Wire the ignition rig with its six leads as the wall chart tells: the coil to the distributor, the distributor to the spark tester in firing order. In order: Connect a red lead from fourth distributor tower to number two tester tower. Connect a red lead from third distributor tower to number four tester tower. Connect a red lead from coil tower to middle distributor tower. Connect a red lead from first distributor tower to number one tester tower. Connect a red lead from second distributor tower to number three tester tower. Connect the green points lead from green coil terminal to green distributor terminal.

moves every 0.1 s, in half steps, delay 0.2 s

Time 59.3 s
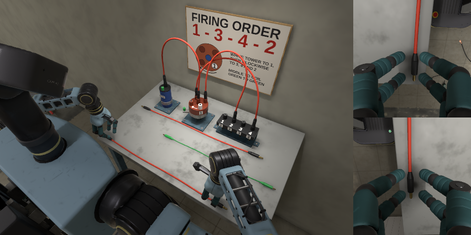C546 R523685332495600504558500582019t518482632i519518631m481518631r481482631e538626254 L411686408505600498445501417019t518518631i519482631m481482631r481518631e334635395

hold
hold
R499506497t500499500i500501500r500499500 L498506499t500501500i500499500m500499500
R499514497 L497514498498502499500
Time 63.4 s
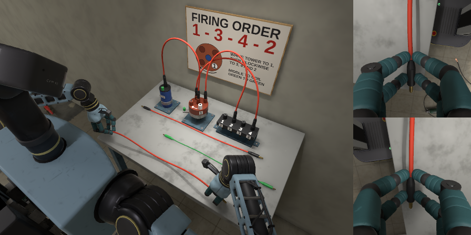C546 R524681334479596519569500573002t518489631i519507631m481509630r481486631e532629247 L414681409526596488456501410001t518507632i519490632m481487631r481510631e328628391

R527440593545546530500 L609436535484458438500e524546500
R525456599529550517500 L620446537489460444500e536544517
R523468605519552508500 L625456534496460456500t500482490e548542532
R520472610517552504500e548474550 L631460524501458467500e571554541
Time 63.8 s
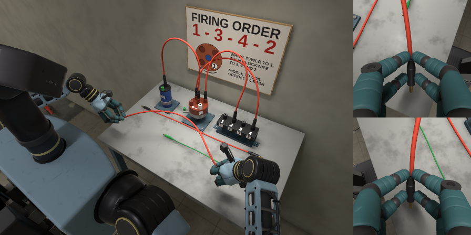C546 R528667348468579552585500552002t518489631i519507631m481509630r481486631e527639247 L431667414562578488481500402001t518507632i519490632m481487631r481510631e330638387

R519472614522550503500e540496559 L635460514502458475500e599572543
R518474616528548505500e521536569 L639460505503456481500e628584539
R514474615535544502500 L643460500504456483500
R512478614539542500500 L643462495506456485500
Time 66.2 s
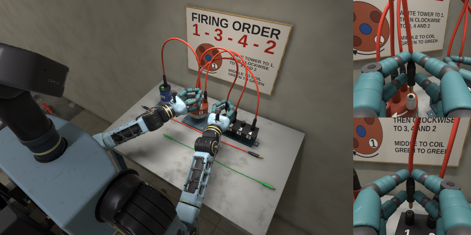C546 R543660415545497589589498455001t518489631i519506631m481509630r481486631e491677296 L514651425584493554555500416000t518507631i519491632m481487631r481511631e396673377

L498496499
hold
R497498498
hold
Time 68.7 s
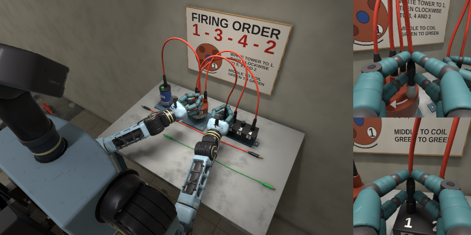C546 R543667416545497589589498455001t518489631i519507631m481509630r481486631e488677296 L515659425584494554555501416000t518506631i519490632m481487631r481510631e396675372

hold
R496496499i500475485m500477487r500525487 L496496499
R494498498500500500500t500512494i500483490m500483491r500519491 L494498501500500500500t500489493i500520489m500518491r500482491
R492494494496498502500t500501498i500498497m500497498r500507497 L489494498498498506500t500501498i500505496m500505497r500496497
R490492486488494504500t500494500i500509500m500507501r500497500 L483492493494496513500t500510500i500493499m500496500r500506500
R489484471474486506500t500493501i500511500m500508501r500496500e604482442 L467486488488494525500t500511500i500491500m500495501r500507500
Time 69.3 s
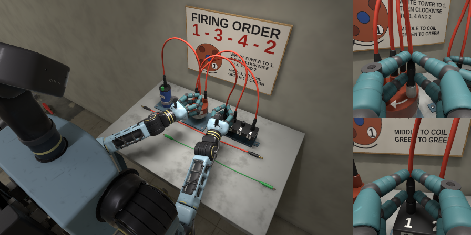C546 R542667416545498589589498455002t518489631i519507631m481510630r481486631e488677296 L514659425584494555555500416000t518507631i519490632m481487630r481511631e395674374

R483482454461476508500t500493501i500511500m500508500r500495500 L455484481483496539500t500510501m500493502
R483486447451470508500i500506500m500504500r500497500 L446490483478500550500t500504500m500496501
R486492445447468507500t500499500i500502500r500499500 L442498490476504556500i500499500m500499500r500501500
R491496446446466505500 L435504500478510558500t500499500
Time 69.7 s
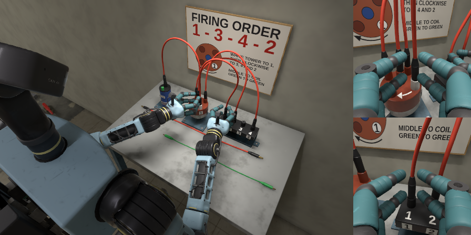C546 R540665412538510592592496462017t518483631i519516631m481517631r481483631e502675288 L509657424582508557557503418017t518517631i519484631m481484631r481517631e392672381

R495498446447464500500i500499500 L430506508481516557500
R500500447449464497500 L426510517483522554500e469450571
R507502447448462494500 L424514523486526553500e465446566
R513508448451462491500 L424520531489528553500e465446559
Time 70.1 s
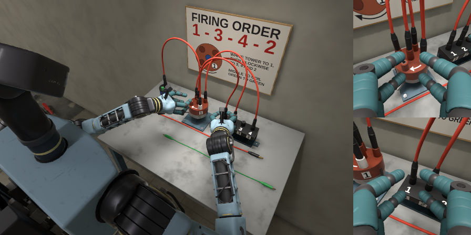C546 R538664402520540589598489483020t518482631i519518631m481518631r481482631e527659278 L498658423575542550551511415019t518518631i519482631m481482631r481518631e387666394

R516512451452460489500 L425524536491530552500
R522518452456458487500 L427528540494534549500
R529520457458458484500 L426530544496536548500
R536528461460458480500 L427532547500538546500
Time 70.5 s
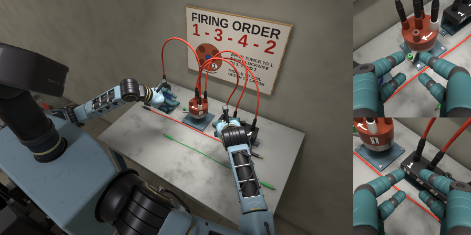C546 R540666393504565576598483510019t518482631i519517631m481518631r481482631e539643275 L485662428564568535531518407019t518517631i519483631m481483631r481518631e380657404

R541532465461458476500 L426536549504538544500
R547536469463458473500 L428540550508540542500
R552540473467458470500 L429542551511540541500
R555544477468460469500 L431544552514540541500
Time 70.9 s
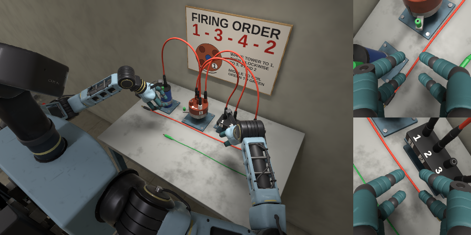C546 R547673385495584555587477543019t518482631i519517631m481518631r481482631e542638280 L470670437547586521499524403019t518517631i519483631m481483631r481518631e373648410

R557544480470462465500 L434548552515540539500
R555540486474466463500 L439548548517538536500
R552536491479470464500 L448546542519534530500
R542528495482478469500 L459538532518528524500
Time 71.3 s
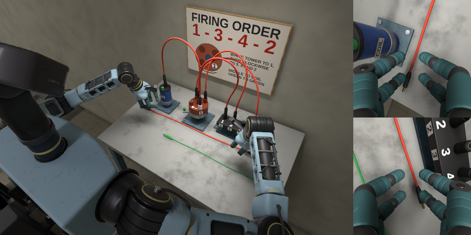C546 R557681380501593537568472568019t518482631i519517631m481518631r481482631e543637285 L458679446529594519468528409019t518517631i519483631m481483631r481518631e370644412

R531520497488484475500 L470530523514520519500
R518512498 L481516514
L492506504504504505500
R501500498499500497500
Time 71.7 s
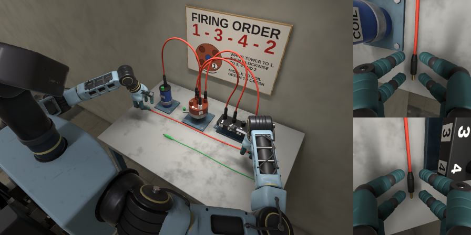C546 R565686379513595528552469580019t518482631i519517631m481518631r481482631e543638289 L451686452519595524450530419019t518517631i519483631m481483631r481518631e369643413

hold
hold
R511500491499500502500
R524504482495500504500
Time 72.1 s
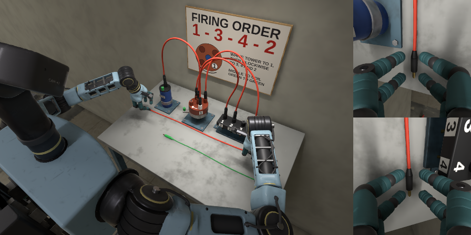C546 R566687379514595528551469580019t518482631i519517631m481518631r481482631e543638289 L450686453518595525449531420019t518517631i519483631m481483631r481518631e369643413

R529514486491500506500
R523524494487500508500
R515530503486500507500
R507530504488502507500
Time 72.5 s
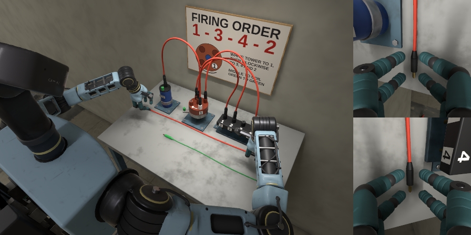C546 R569688377512596525552472581019t518482631i519517631m481518631r481482631e543637289 L450686453518595525449531420019t518517631i519483631m481483631r481518631e369643413

R502522501492502504500
R498516496493500503500
R493508488491500503500
R486504481487500508500
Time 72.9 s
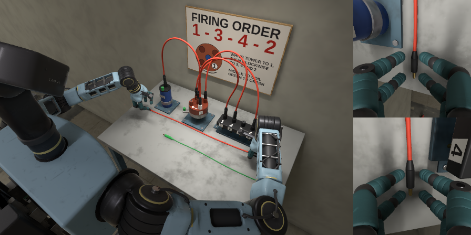C546 R571693378507598517553481583019t518482631i519517631m481518631r481482631e542639296 L450686453518595525449531420019t518517631i519483631m481483631r481518631e369643413

R482502473483500510500
R479502471483500510500
R482502473484500509500
R486500478487500508500
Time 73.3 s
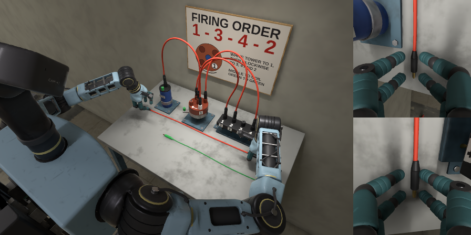C546 R569694375504599511554489584019t518482631i519517631m481518631r481483631e542639297 L450686453518595525449531420019t518517631i519483631m481483631r481518631e369643413

R490494486491500506500
R493486493
R487478501
R481472511
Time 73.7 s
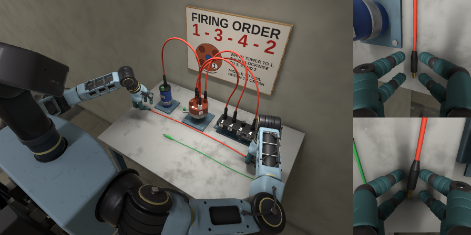C546 R567695371498600502554499584019t518482631i519517631m481518631r481483631e542638297 L450686453518595525449531420019t518517631i519483631m481483631r481518631e369643413

R475476515
R477484516
R483492510
hold
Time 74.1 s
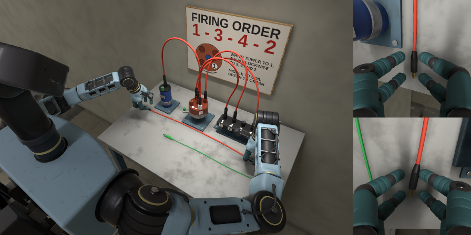C546 R564691372498600502554500584019t518482631i519517631m481518631r481483631e542638298 L450686453518595525449531420019t518517631i519483631m481483631r481518631e369643413

hold
hold
R500504500503508499500t500501500m500499500r500501500 L502504501497500501500t500499500i500501500m500501500r500499500
R501508503505518496500t500504499i500494498m500494498r500506498 L504512505493500503500
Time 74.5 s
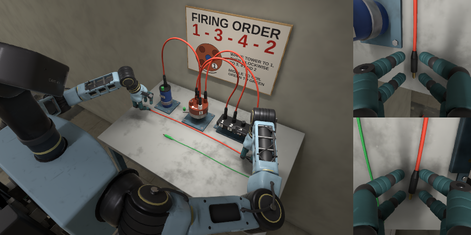C546 R562690374498600502554500584019t518482631i519517631m481518631r481483631e542638299 L450686453518595525449531420019t518517631i519483631m481483631r481518631e369643413

R501512506509524494500t500501500i500500501m500499500r500501500 L504520508489502505500
R499514504509524494500 L504524505488502507500
R499516502508522496500i500502501r500497501 L503526502491502506500t500501500
R498516499505516496500 L502526501495500504500
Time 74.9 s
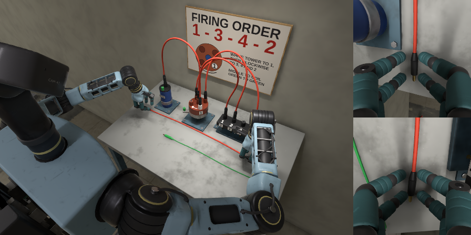C546 R563691375501600505563496578015t518484631i519515630m481515630r481485630e541639298 L451689454516597520448526419017t518516631i519483631m481483631r481517631e371643413

R498512499504510498500 L500522500496500502500i500499500
R498510496 L497516501496500502500
R498506496496502502500 L497510498487500508500
R498504496492500509500 L498506496474500516500
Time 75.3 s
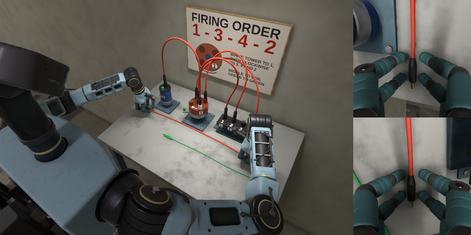C546 R563695375503600508570492571017t518483631i519517631m481516631r481483631e541640296 L451694454513598516447520418018t518517631i519483631m481483631r481517631e375645413

R497504498491500510500 L498506496473500518500
R497506498492500509500 L498506496478500514500
Rr500498501 L498504496487500508500
Lr500502501
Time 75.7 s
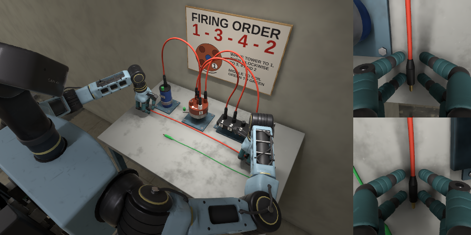C546 R562695375498600503570499571017t518483631i519517631m481517631r481484630e540640300 L451695454504600501445503416019t518517631i519483631m481483631r481515630e382643414

Rr500498501 Lr500503501
R497504498 Lr500502501
hold
Rt500505500i500495500m500496500r500503501 Lt500495500i500505500m500505500r500496500
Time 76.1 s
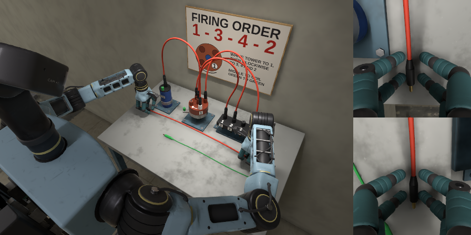C546 R562695375498600502570500571017t518483631i519517631m481517631r481484631e540640300 L451695453502600499445500416019t518517631i519483631m481483631r481516631e384643414

L498504499
R497506498t500505500i500495500r500504500 L498506499t500495500i500505500r500496500
Rt500505500i500495500m500496500r500505500 Lt500495500i500505500m500505500r500495500
Rt500505500i500495500m500501500r500505500 Lt500495500i500505500m500505500
Rt500505500i500495500r500500501 Lt500495500i500505500m500501500r500501500
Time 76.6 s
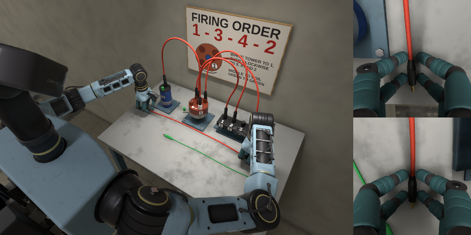C546 R562695374498600502570500571007t518489631i519512631m481515631r481486631e540640300 L451695453502600499445500416009t518512631i519487631m481486631r481514631e384643414

Rt500501499i500498499m500498499r500502499 Lt500495500i500505500r500500499
Rt500508497i500488495m500487496r500512496 Lt500495500i500506500
Rt500514493i500479489m500478491r500521490 Lt500499499i500507499
Rt500518491i500473485m500474487r500527486 Lt500495498i500507497m500504499r500496499
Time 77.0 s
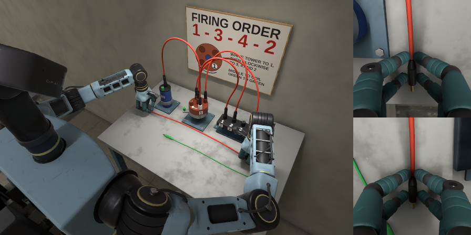C546 R562695374498600501570500571003t518491631i519510632m481515631r481487631e540640301 L451695453502600499445500416002t518508632i519490632m481487631r481514631e384643414

L498508499t500488494i500516492m500515494r500486495
Ri500474485r500525487 Lt500482491i500525486m500523489r500477490
Lt500480489i500528483m500525486r500475487
Lm500525487
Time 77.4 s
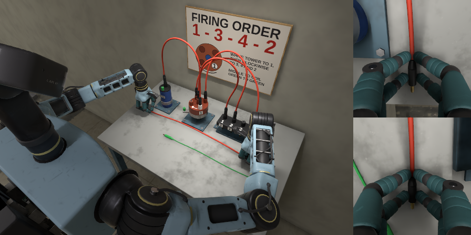C546 R562695374498600502570500571002t518491631i519509631m481512630r481489630e540640300 L451695453503600499445500416002t518509632i519491632m481488631r481513631e384643414

Lt500481490i500527484
hold
L498504499
R498498499 L498498499
R496488495502500501500 L496486495499498497500
R482468473509504508500 L482466473495494489500
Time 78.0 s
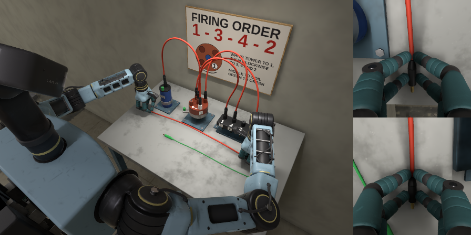C546 R562695374498600502570500571002t518491631i519509631m481512630r481489630e540640300 L451695453503600499445500416001t518508632i519491632m481489630r481512630e384643414

R464446447518508517500e517482415 L465446445488488478500e418500496
R446426420528512526500 L451428416482480466500e386498483
R437418407537516535500 L447420399477474455500
R437416414544520539500 L460418398474468449500
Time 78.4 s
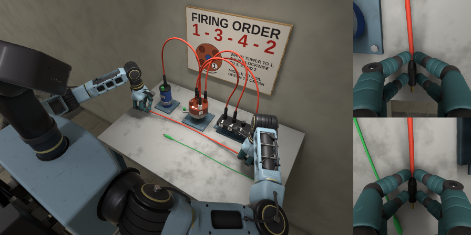C546 R557687367490599512573499568002t518491631i519509631m481512630r481489630e543638286 L447687446515599494451502413001t518508631i519491632m481489631r481512630e371643413

R443418435549524542500 L483420407474464442500
R457420471551524542500 L520422427475462437500
R474426506554524541500 L552428448478462437500
R490438537555522537500 L569436469483470443500
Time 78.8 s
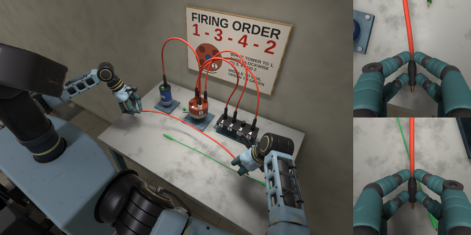C546 R546673356472586542582499557002t518491631i519509631m481512630r481489630e542621259 L444672429549586488472503404001t518508631i519491632m481489631r481512630e348641405

R502450554554524534500 L576444484488478451500
R509460562555526530500 L578450495493486454500
R513464562554528527500 L580454503496490456500
R515470563553532521500 L580458511498492457500
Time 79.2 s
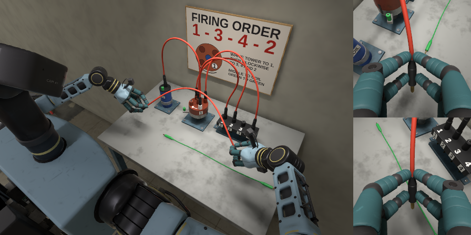C546 R545662365464560571589500545001t518491631i519509631m481512630r481489630e540611255 L458662425575565491488500401001t518508631i519491632m481489631r481512630e348645402

R518474566551536518500 L580460513498492457500
R519484568549542514500 L581464519499492456500
R523488569547546510500e479616510 L582468522499492456500
R523494569542550506500e468636519 L582472522499492456500
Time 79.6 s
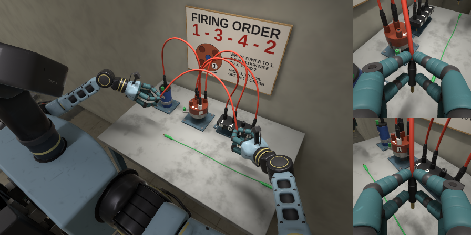C546 R548657377475531592597500526001t518492631i519509631m481512630r481489630e540619256 L473654427590544494492501400001t518508631i519491632m481489631r481512630e357653401

R528498570539554502500e456644533 L583476520500490457500
R527502571534558499500 L583482520500488457500
R525508570528560497500e452618567 L583490517501486460500
R521512565521558497500e457600575 L577500511501486462500
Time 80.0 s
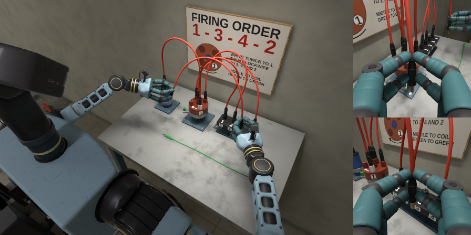C546 R554656390505507600600500495001t518492631i519509631m481512630r481489630e534643261 L489649432598519498497501400001t518508631i519491632m481489631r481512630e370661398

R517512560515554496500e456584579 L567506504502484465500
R511512548509544497500e461564572 L552510499502484472500
R505510535506534499500 L536512493502486482500
R502506518503520499500 L519510493502490489500
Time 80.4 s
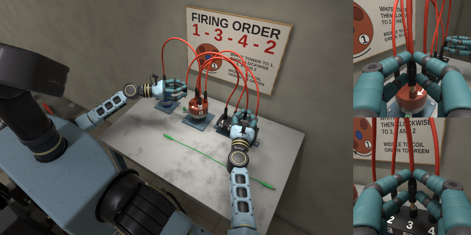C546 R559658401537497593593500463001t518492631i519509631m481512630r481489630e527658274 L502650433600498506506502400001t518508631i519491632m481489631r481512630e382668391

L508504496
hold
R497498501500502500500
hold
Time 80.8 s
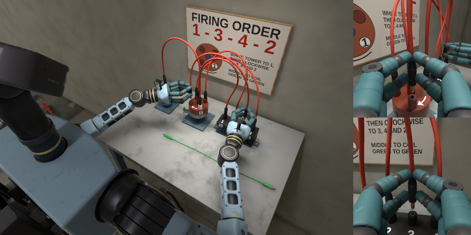C546 R560659404545496589589501455001t518492631i519509631m481512630r481489630e524661278 L504651433599494510510502401001t518508631i519491632m481489631r481512630e385669388

hold
R498498499
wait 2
R499506497 L498506499
R499514497 L500514500
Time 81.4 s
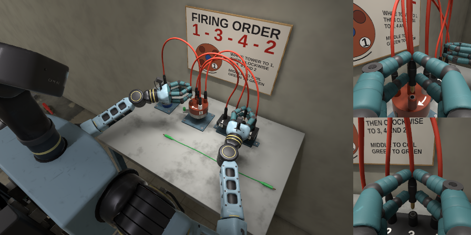C546 R559659404545496589589501455001t518492631i519509631m481512630r481489630e524662279 L504651433599494510510502401001t518508631i519491632m481489631r481512630e385669388

R498520499 L500520500
R498522499 L499520497
R498526499 L498526499
R498532499497500501500 L498532499499500502500
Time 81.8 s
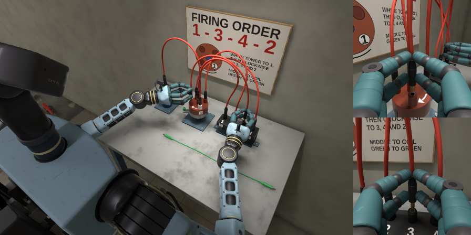C546 R560663404545496589589501455001t518492631i519509631m481512630r481489630e522664279 L505654433599494510510502401001t518508631i519491632m481489631r481512630e386670387

R498536499493500503500 L500534500499500504500
R501538503492500504500 L503538499499500509500
R502530501492500504500 L503530499499500509500
hold
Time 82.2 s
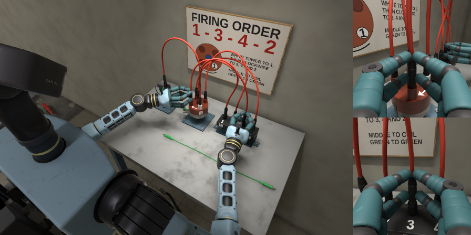C546 R559667404545497589589501455001t518492631i519509631m481512630r481489631e520665280 L505658433599495510510502401001t518508631i519491632m481489631r481512630e387670385

hold
R502518501
hold
R502516501 L502516501
R501506498500500500500 L502504501498500499500
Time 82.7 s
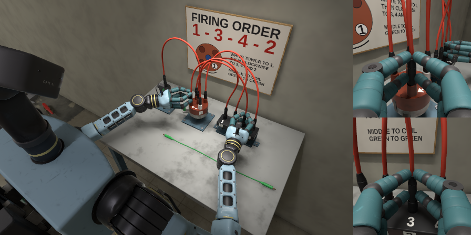C546 R559668404545499589589501455001t518492631i519509631m481512631r481489631e520665280 L504659433599496510510503401001t518508631i519491632m481488631r481511630e387670386

R499494497504500498500 L500494500499500494500
R499492497506500499500 L499492502
R499492497504500498500 L498492499
L497492498501500498500
hold
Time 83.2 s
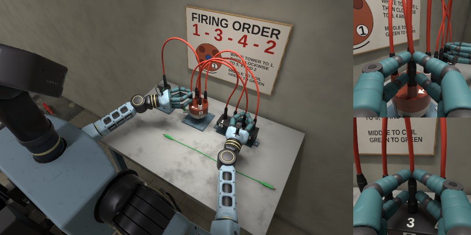C546 R559667404545497589589501455001t518492631i519509631m481512630r481489631e519666280 L505659433599494510510502401001t518508631i519491632m481489631r481512630e387671385

hold
hold
R499496497t500517491i500475486 L498496496m500524487r500477488
R499498494500500500500t500511494i500482490m500482491r500518491 L495498497500500500500t500488493i500519489m500517491r500483492
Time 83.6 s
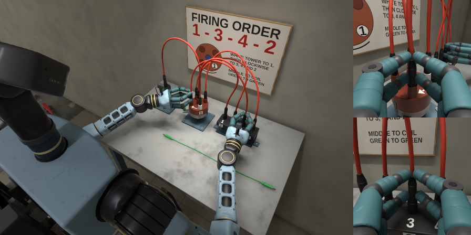C546 R559667404545496589589501455001t518492631i519509631m481512630r481489631e518666279 L504659433599494510510502401001t518508631i519491632m481489631r481512630e386671384

R496498488497494501500t500500498i500497497m500495497r500504497 L491498496499504504500t500500498i500504496m500504497r500496498
R492498476494486501500t500492500i500507500m500504500r500495500 L483496496500508510500t500508499i500493499m500495500r500505500
R489498449484470502500t500491500i500509500m500506500r500494500 L472494491502514518500t500510501i500491500m500494501r500506501
R486500428473456504500t500492501m500507501r500494500 L460496485504520529500t500509501i500490501m500493501r500506501
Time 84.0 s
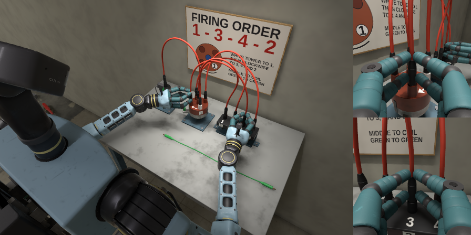C546 R559667403542498591591501458003t518490630i519509630m481511630r481487630e520664277 L504659433600497508508502400004t518510630i519490630m481488630r481513630e385670386

R492502422463450504500m500504501r500496501 L459502482507522536500t500504501i500495501m500496501r500503501
R501506423457450502500t500499500r500499500 L461510479508522542500
R509506426452454499500 L465514476510520543500t500499500
R516508426450456495500e547360476 L467520470511518544500
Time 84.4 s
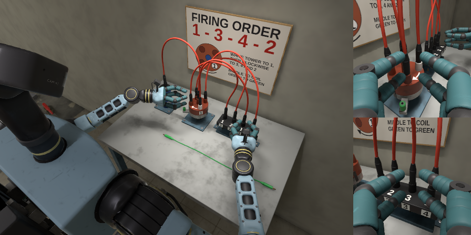C546 R557668390516516597599497485019t518482631i519518631m481518631r481482631e535642263 L497659429599516497495506400020t518518631i519482631m481482631r481518631e377665395

R523508426446460490500e527392485 L469522467512514542500e480462540
R526512426444464486500 L471526464515514542500m500501500
R528516430445466482500 L474528463517512543500
R528518434445466477500 L474530463517512543500
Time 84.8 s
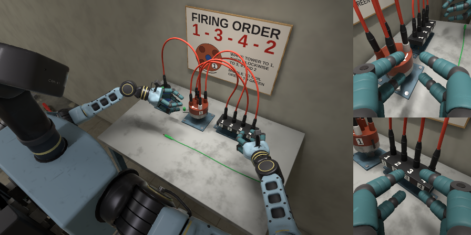C546 R560670378493545589599491512020t518482631i519518631m481518631r481482631e542621259 L492663424590542490484511402020t518517631i519482631m481482631r481518631e373658402

R527518439446466476500 L477532463518510541500
R525518442447468471500 L478534461520510542500
R521520444449470468500 L481536460521510541500
R520520446451470465500 L480534462521510541500
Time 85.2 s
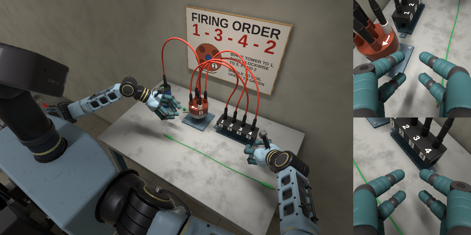C546 R564674367486572568592484536020t518482631i519518631m481518631r481482631e542618260 L487670417576565491474517405019t518517631i519482631m481483631r481518631e373654406

R517522446455470460500 L480536462524510540500
R513524448456470458500 L479536464525510538500
R508526450460472456500 L479538464525510538500
R504528452463472455500 L477536465526510537500
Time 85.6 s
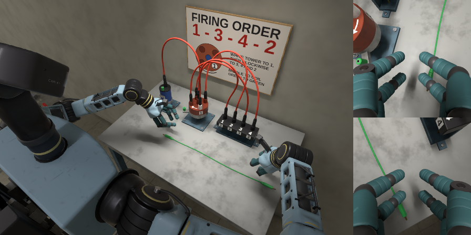C546 R568678358493589546580478555020t518482631i519518631m481518631r481482631e543619262 L484677411559581496465522409019t518517631i519482631m481483631r481518631e377653408

R498528453468472454500 L477534473525510534500
R494526459471474457500 L478530475523510530500
R491524467479480464500 L481522482518508524500
R490518476484484474500 L485516487512508518500
